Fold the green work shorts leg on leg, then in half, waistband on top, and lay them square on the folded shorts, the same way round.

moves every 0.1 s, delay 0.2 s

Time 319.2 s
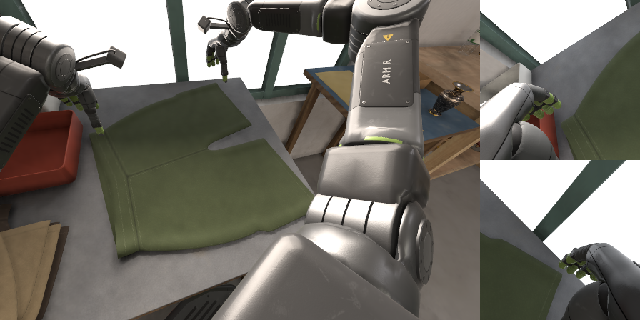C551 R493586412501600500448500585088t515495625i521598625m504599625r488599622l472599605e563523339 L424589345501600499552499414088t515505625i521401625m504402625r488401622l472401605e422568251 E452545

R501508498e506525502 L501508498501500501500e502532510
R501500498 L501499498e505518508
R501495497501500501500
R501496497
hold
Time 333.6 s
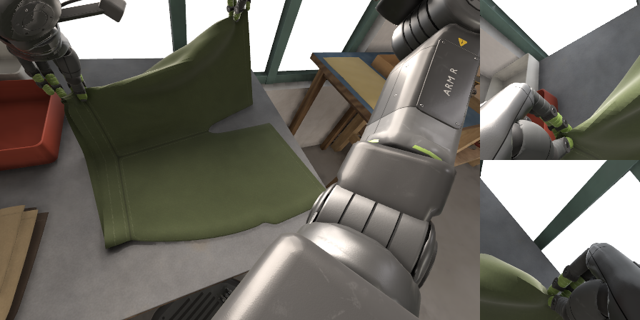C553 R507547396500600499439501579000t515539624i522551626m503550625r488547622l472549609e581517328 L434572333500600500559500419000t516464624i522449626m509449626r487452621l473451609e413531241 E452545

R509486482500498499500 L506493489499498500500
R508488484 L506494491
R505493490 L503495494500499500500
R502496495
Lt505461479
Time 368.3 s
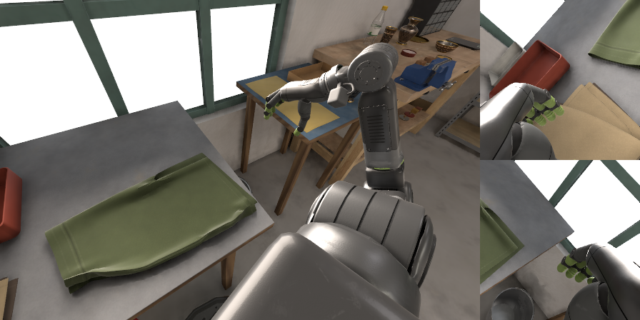C548 R533580356489599509419486557074t515502624i521591625m504591625r487592622l473591609e592598309 L377600234500600500531500405062t515492625i521415626m504414625r488414622l472412609e399554134 E452545

hold
L500501500e501512500
Le501512500
Le501516501
Le500517503
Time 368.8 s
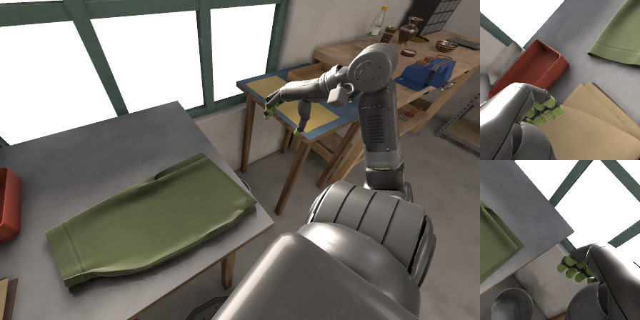C548 R533580356489599508419486557074t515502624i521591625m504591625r487592622l473591609e592598309 L377600234500600501531501405062t515492625i521415626m504414625r488414622l472412609e399558135 E452545

Le500520505
Le501526507
Le502532509
Le503538512
Le503542517
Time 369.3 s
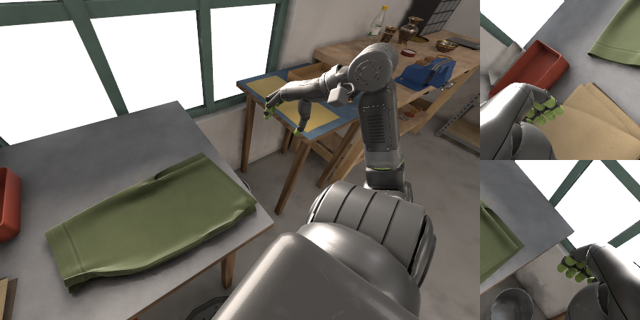C548 R533580356489599509419486557074t515502624i521591625m504591625r487592622l473591609e592598309 L377600234500600501531501405062t515491625i521415626m504414625r488414622l472412609e400571137 E452545

Le504544521
Le505544525
Le506540526
hold
Le502510508
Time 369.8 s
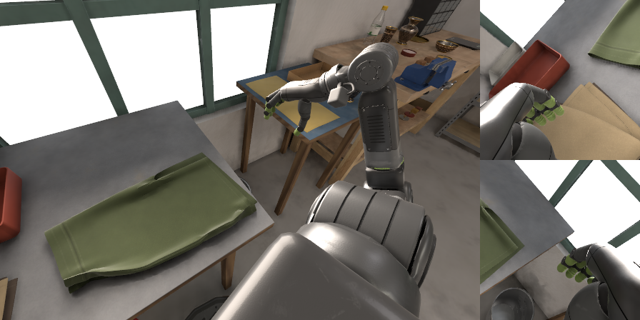C548 R533580356489599508419486557074t515502624i521591625m504591625r487592622l473591609e592598309 L377600234500600501531501405062t515491625i521415626m504414625r488414622l472412609e402587144 E452545

hold
hold
hold
hold
R498501501
R497503501499499501500
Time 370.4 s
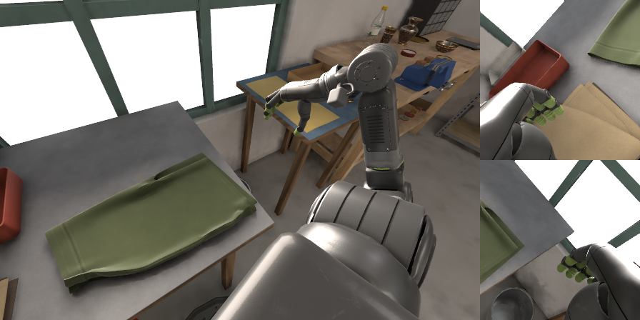C548 R533580356489599509419486557074t515502624i521591625m504591625r487592622l473591609e592598309 L377600234500600500531500405062t515491625i521415626m504414625r488414622l472412609e403594149 E452545

R494505502498498502500
R490508503497498503500e493507501
R486511504496497503500e489510503
R482514504495496504500e486512504
R478516504494495505500e485513503
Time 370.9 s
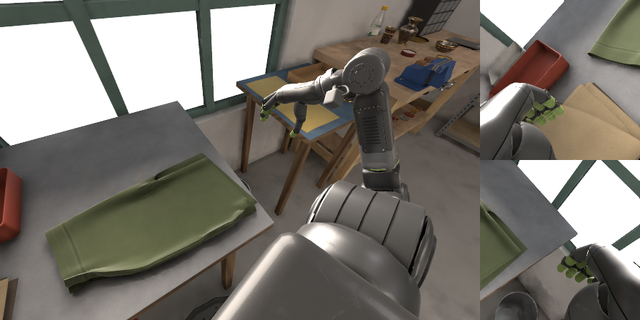C548 R530583357486599505418485556074t515502624i521591625m504591625r487592622l473591609e591599309 L377600234500600500531500405062t515491625i521415626m504414625r488414622l472412609e403594149 E452545

R474518503493494505500e482515504
R469520502493492506500e478516505
R463521501493491506500e475517505
R457522499493490507500e472517505
R451522497493489507500e468517507
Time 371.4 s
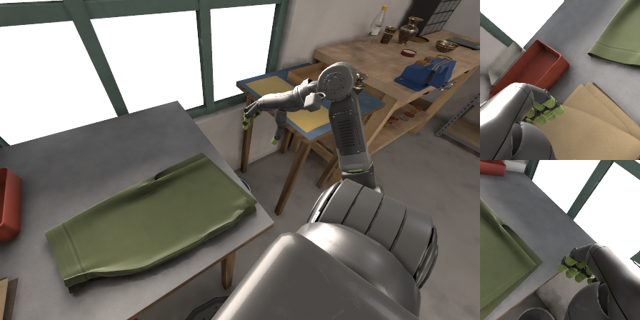C548 R518591357478597492414484548074t515502624i521591625m504591625r487592622l473591609e583605311 L377600234500600500531500405062t515491625i521415626m504414625r488414622l472412609e403594149 E452545

R446522494493488507500e465517508
R440519490493486506500e462515509
R436517486494485506500e459512509
R431515480495484506500e456510509
R429512475496483506500e454508509
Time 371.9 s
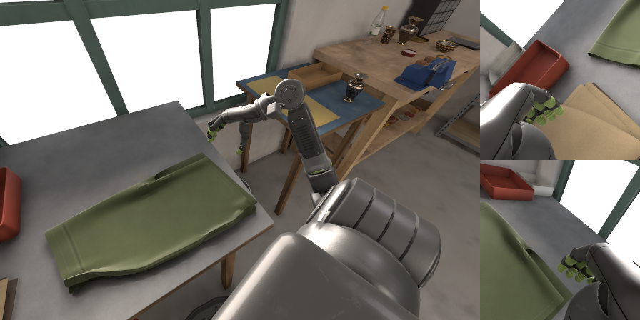C548 R493602354471592475407480532074t515502624i521591625m504591625r487592622l473591609e567613315 L377600234500600500531500405062t515491625i521415626m504414625r488414622l472412609e403594149 E452545

R428508470498482505500
R428505466500481504500
R429504460501481503500e451498510
R432502456503481502500e452494509
R436500452504481502500e453491508
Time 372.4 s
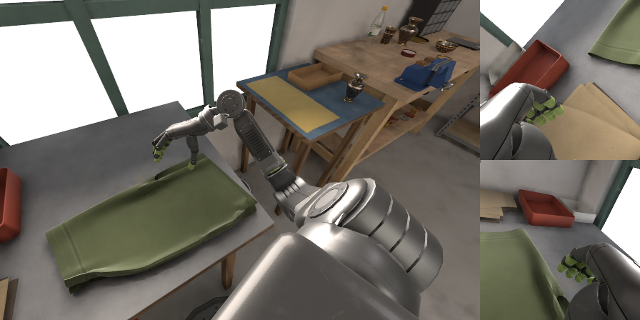C548 R455607338476589462404474501074t515502624i521591625m504591625r487592622l473591609e540616321 L377600234500600500531500405062t515491625i521415626m504414625r488414622l472412609e403594149 E452545

R441498451506481501500e453488507
R447499451507481500500e455485507
R453500451509482500500e458483506
R459501453510483500500e461482504
R465502455511484500500e463481503
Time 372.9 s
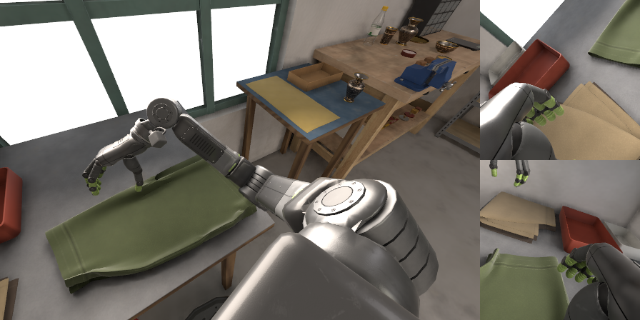C548 R427608315488593465409476467074t515502624i521591625m504591625r487592622l473591609e518609325 L377600234500600500531500405062t515491625i521415626m504414625r488414622l472412609e403594149 E452545

R470503459511486499500e466480502
R475504464512487499500e470480502
R480504469512488500500e473480501
R484505473511489500500e476481500
R487505478510491499500e480483500
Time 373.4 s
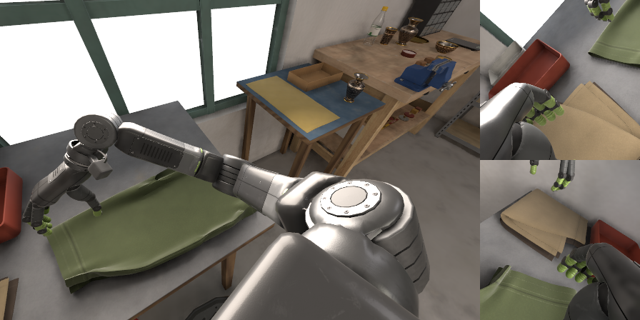C548 R413610297497598480419486444074t515502624i521591625m504591625r487592622l473591609e504601326 L377600234500600500531500405062t515491625i521415626m504414625r488414622l472412609e404594149 E452545

R490505482509493499500e482485499
R492505487508494500500e486487499
R494503490507495500500e489489499
R497503493505496500500e492491499
R499501496503498500500e495495500
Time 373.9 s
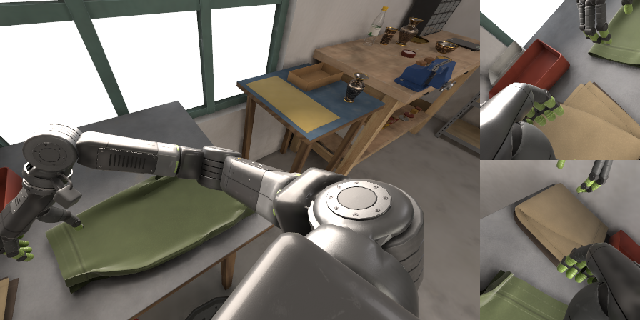C548 R407613289500600496427497432074t515502624i521591625m504591625r487592622l473591609e494593326 L377600234500600500531500405062t515491625i521415626m504414625r488414622l472412609e404594149 E452545

R500500498
hold
hold
hold
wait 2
R503499501
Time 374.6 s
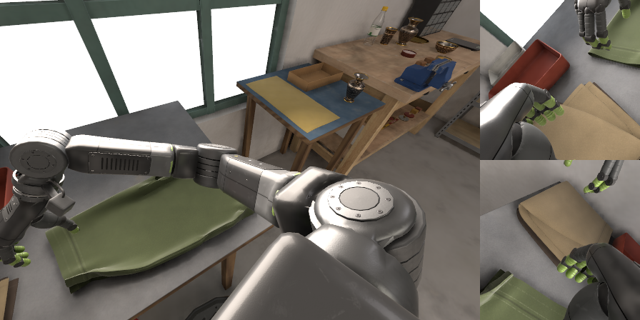C548 R406614287500600499429500430074t515502624i521591625m504591625r487592622l473591609e492591326 L377600234500600500531500405062t515491625i521415626m504414625r488414622l472412609e404594149 E452545

hold
R503499501
hold
R502499500501500500500
R501499500
Rt500501500l499502499
R500502500
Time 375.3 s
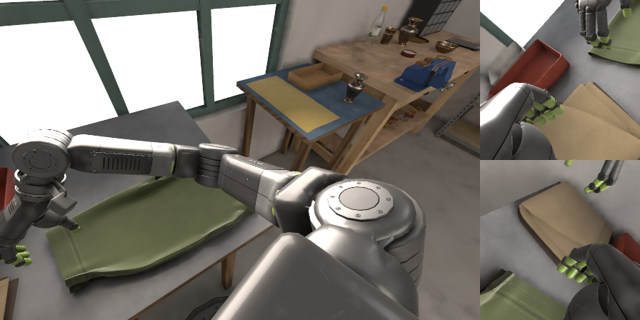C548 R407614287500600500429500430074t515502624i521591625m504591625r487592622l473591609e492591327 L377600234500600500531500405062t515491625i521415626m504414625r488414622l472412609e404594149 E452545

R500506500r500499500
R499509499t500505500i500497500m500498500
R499511499501500499500t500502500i500498500r500498500l500502499
R498512499t500505500i500497500r500498500
R498514499t501512500i500494500m500496500r500497500l500501500
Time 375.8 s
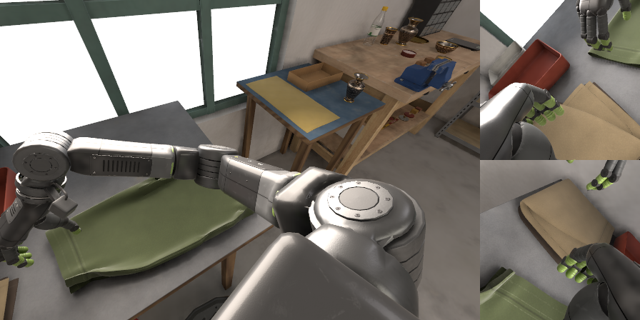C548 R406616287500600500429500430073t515503624i521591625m504591625r487591622l473589609e492591326 L377600234500600500531500405062t515491625i521415626m504414625r488414622l472412609e404594149 E452545

R498515499501500500500t500502500i500499500m500499500
R499515500t500507500i500495500m500496500r500497500l499501500
R499516500501500499500t499495500i500501500m500499500
R500516500t500497500i500499500m500498500r500498500l500499500
R501515499i500501500l500499500
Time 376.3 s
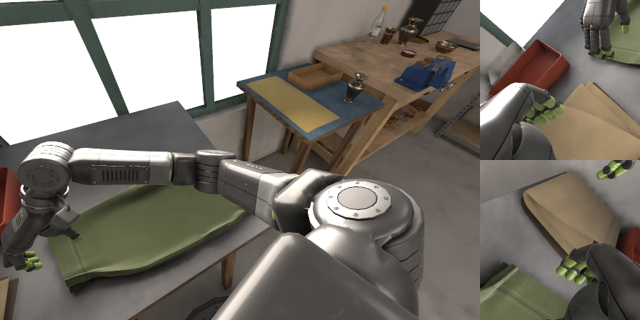C548 R405624287502600502429503430059t515512625i521585625m504587625r487588621l473589609e492594324 L377600234500600500531500405062t515491625i521415626m504414625r488414622l472412609e404594149 E452545

R501514500501500500500
R501513500
R501512500t500501500
R501511500t500500499
R501509500t500500499
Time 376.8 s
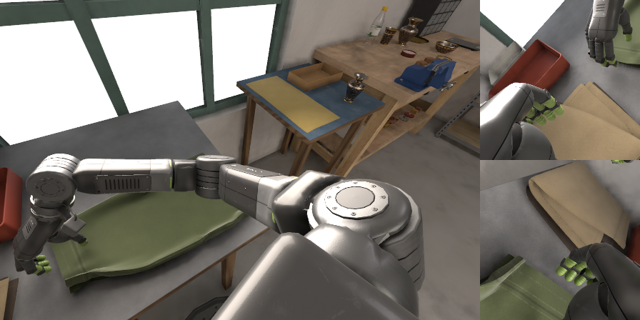C548 R405632287503600503429504430062t515508625i521585625m504586625r488586622l473588609e492597322 L377600234500600500531500405062t515491625i521415626m504414625r488414622l472412609e404594149 E452545

Rt500499500
hold
hold
R502501501t500502500i500499500r500495500l500495500
R503501502t500510500i500496500m500498500r500494500l500494500
R504501503t501523497i500489499m500494499
